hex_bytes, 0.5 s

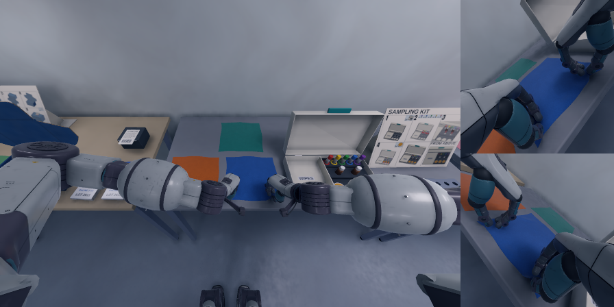R 191 654 301, -1 100 2, -35 -3 94, 5, tips 22 49 150, 30 72 152, 6 77 153. L 4 654 307, 1 100 3, -34 3 -94, 6, tips 22 -49 150, 30 -74 153, 6 -77 153. Base. Head 0 50. Camera 672, 0 77 64, 100 0 0

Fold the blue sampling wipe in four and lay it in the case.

80380880F800800800FFF7FA7F68198047F680F8007E18087FD80481E800800800E1F7EC8D184980279482F8007D8823800800800800800
